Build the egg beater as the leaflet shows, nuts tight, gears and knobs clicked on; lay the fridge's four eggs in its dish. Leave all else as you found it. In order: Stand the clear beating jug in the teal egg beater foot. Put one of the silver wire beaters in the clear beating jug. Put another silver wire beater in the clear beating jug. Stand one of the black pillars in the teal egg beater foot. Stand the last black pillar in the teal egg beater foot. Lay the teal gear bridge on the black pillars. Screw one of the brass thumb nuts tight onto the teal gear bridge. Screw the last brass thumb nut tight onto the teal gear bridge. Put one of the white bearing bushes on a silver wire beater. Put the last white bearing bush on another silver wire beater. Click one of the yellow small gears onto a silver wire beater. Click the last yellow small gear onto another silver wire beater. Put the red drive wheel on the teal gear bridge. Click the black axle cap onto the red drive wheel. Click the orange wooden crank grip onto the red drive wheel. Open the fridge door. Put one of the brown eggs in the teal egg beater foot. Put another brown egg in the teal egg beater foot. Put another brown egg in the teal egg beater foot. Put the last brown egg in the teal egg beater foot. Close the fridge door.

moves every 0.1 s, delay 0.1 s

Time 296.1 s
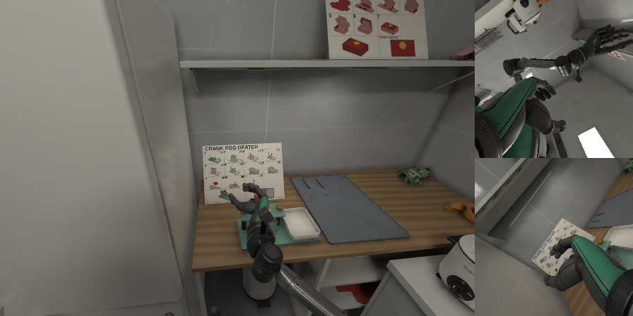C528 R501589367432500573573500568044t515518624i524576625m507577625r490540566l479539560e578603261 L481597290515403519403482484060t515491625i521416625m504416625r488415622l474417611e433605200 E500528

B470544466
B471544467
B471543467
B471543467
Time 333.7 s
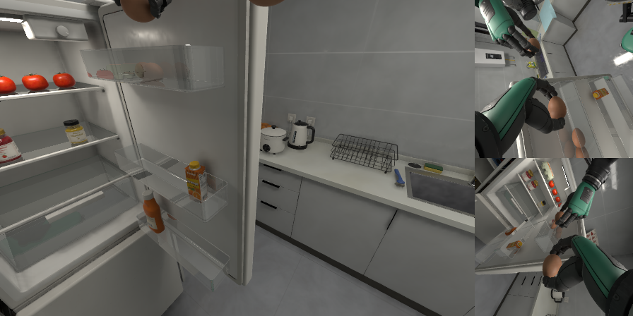C528 R507480317514589544417486554049t515514625i524577625m506578625r490542556l478542551e584495282 L462480343495583556405479522049t516485624i523420626m506423626r490458556l478459551e413493277 E500528

B468457514
B469457514
B469458514
B470459513
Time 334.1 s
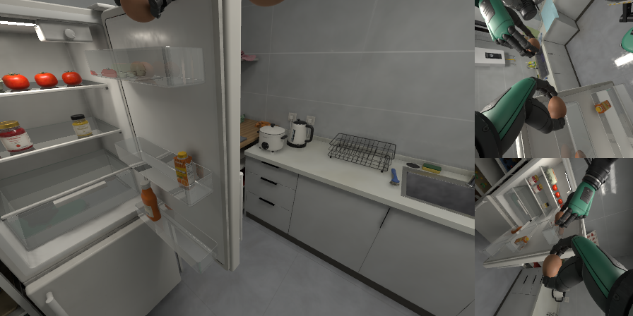C528 R507480317514589544417486554049t515514625i524577625m506578625r490542556l478542551e584495281 L462480343495583556405479522049t516485624i523420626m506423626r490458556l478459551e413493276 E500528

B471461512
B473463512
B474465512
B475466511
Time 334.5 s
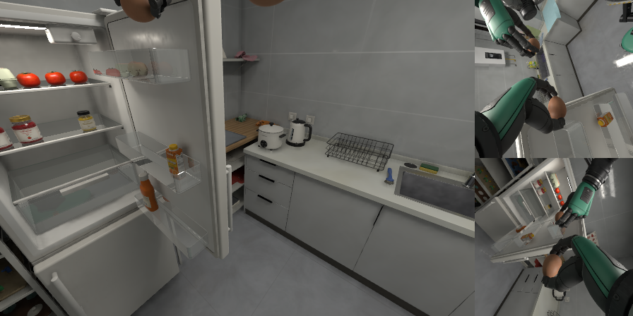C528 R507480317514589544417486554049t515514625i524577625m506578625r490542556l478542551e586495281 L462480343495583556405479522049t516485624i523420626m506423626r490458556l478459551e414493275 E500528

B477468510
B479471509
B481474509
B482476508
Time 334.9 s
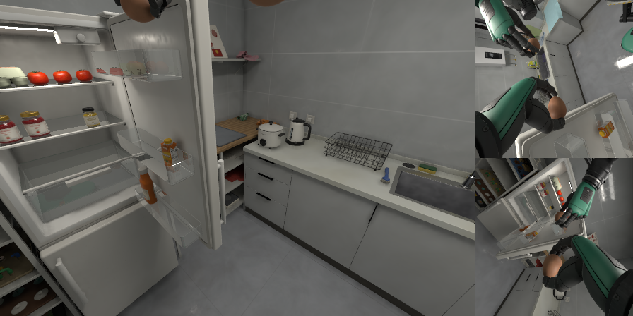C528 R507480317514589544417486554049t515514625i524577625m506578625r490542556l478542551e584495282 L462480343495583556405479522049t516485624i523420626m506423626r490458556l478459551e412493277 E500528

B484478507
B486482506
B489485505
B491488504
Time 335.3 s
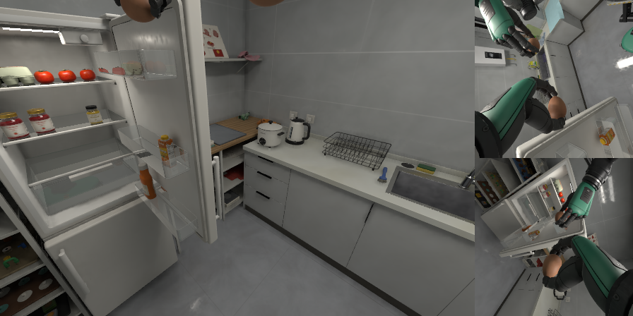C528 R507480317514589544417486554049t515514625i524577625m506578625r490542556l478542551e584495282 L462480343495583556405479522049t516485624i523420626m506423626r490458556l478459551e412493277 E500528

B493490503
B495494502
hold
B501498500
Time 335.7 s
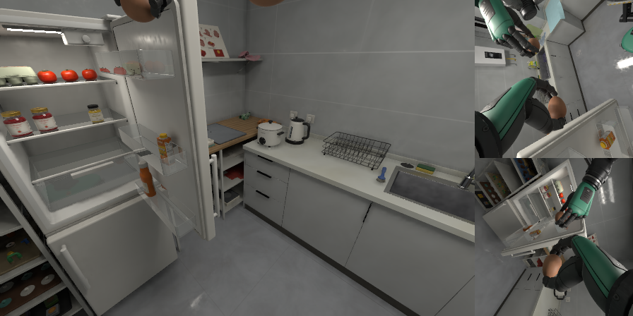C528 R507480317514589544417486554049t515514625i524577625m506578625r490542556l478542551e584495282 L462480343495583556405479522049t516485624i523420626m506423626r490458556l478459551e412493276 E500528

B504496501
B507493503
B510489504
B513485505
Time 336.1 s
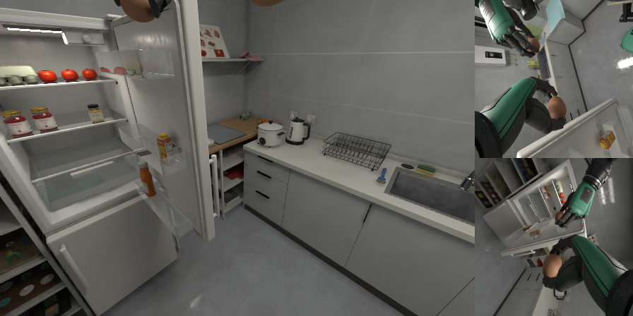C528 R507480317514589544417486554049t515514625i524577625m506578625r490542556l478542551e585495282 L462480343495583556405479522049t516485624i523420626m506423626r490458556l478459551e413493277 E500528

B516482506
B518479507
B521476508
B524473509
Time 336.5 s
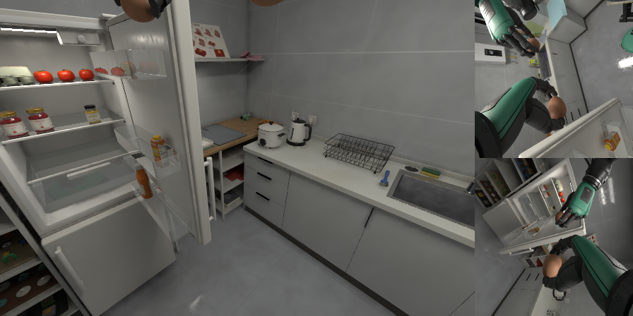C528 R507480317514589544417486554049t515514625i524577625m506578625r490542556l478542551e585495283 L462480343495583556405479522049t516485624i523420626m506423626r490458556l478459551e414493277 E500528

B527470511
B530467512
B532465512
B534463513
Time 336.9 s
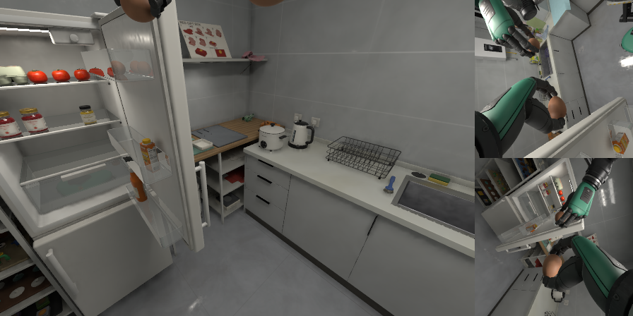C528 R507480317514589544417486554049t515514625i524577625m506578625r490542556l478542551e585495282 L462480343495583556405479522049t516485624i523420626m506423626r490458556l478459551e413493277 E500528

B536460514
B538458515
B540456515
B541455516
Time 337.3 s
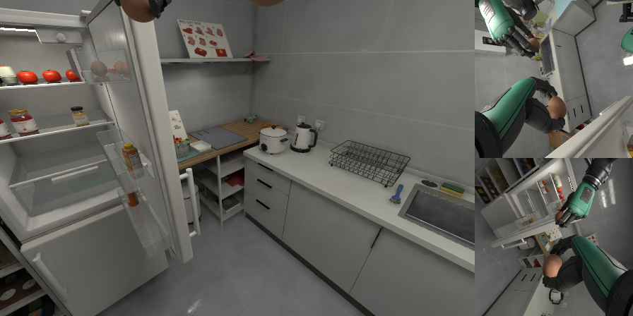C528 R507480317514589544417486554049t515514625i524577625m506578625r490542556l478542551e586495284 L462480343495583556405479522049t516485624i523420626m506423626r490458556l478459551e415493278 E500528

B543453516
B544452517
B545451517
B545450517
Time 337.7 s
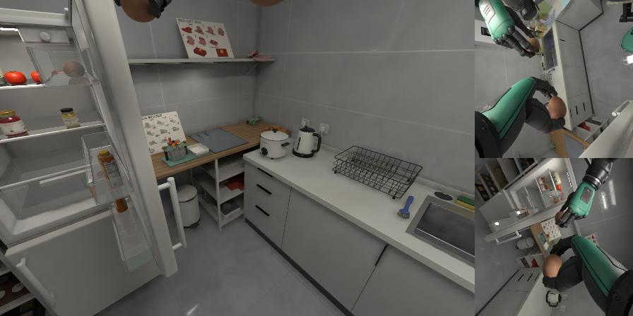C528 R507480317514589544417486554049t515514625i524577625m506578625r490542556l478542551e584495282 L462480343495583556405479522049t516485624i523420626m506423626r490458556l478459551e413493277 E500528

B545449517
B546449518
B546450518
B546450518
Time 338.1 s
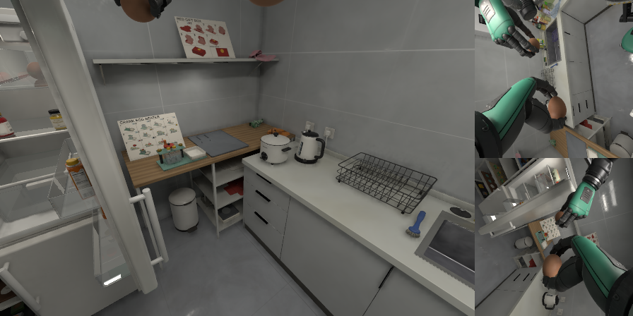C528 R507480317514589544417486554049t515514625i524577625m506578625r490542556l478542551e584495282 L462480343495583556405479522049t516485624i523420626m506423626r490458556l478459551e412493276 E500528

B546450518
B546450517
B545451517
B543452517
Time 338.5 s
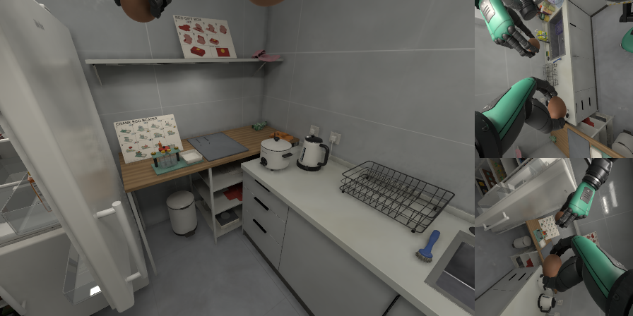C528 R507480317514589544417486554049t515514625i524577625m506578625r490542556l478542551e584495281 L462480343495583556405479522049t516485624i523420626m506423626r490458556l478459551e413493276 E500528

B542454516
B540455515
B539457515
Lt499489498i499504499r500499500 B537459515
